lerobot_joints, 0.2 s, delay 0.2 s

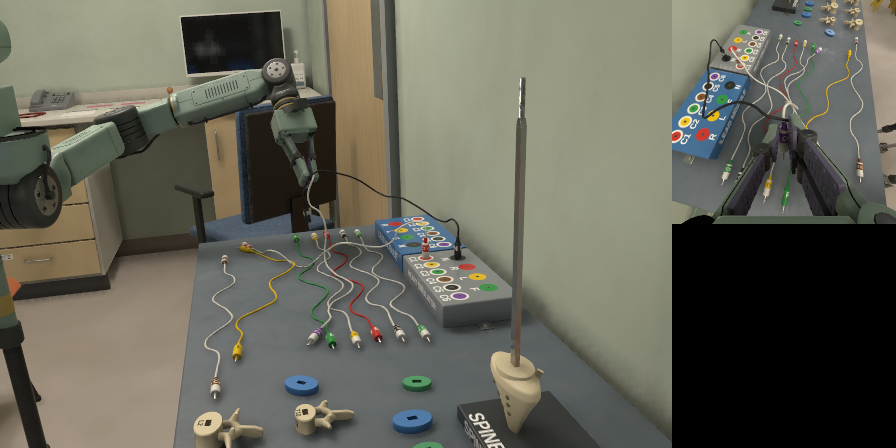R joints -75 97 78 78 47 90 67, 734 190 934, 13 -64 -75, -97 -23 3, 11. Torso joints 567. Base. Camera 608 -1082 1221, 13 94 -30, 99 -16 -6
{"j1.pos": -75.2, "j2.pos": 96.7, "j3.pos": 77.9, "j4.pos": 77.8, "j5.pos": 46.5, "j6.pos": 90.2, "j7.pos": 67.3, "grip.pos": 9, "t1.pos": 567.0, "forward.pos": 0.0, "left.pos": 0.0, "turn_left.pos": 0.0}

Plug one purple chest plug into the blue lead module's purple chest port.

{"j1.pos": -78.1, "j2.pos": 103.1, "j3.pos": 81.1, "j4.pos": 85.1, "j5.pos": 54.5, "j6.pos": 93.3, "j7.pos": 67.6, "grip.pos": 0, "t1.pos": 567.0, "forward.pos": 0.0, "left.pos": 0.0, "turn_left.pos": 0.0}
